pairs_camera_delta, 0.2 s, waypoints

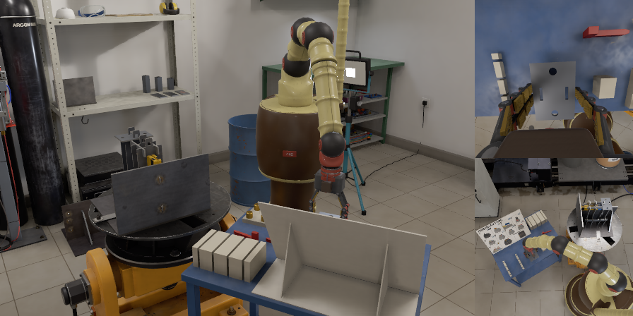R 307 217 1507, 1 94 34, -89 -14 43, 89. Base. Camera 1439, -1 -94 -34

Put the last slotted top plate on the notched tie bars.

position x=+1 y=-9 z=-3 rotation rx=+0.0 ry=-0.5 rz=-0.2 grip=-9 | base forward=-1 left=+0 turn_left=+0.0
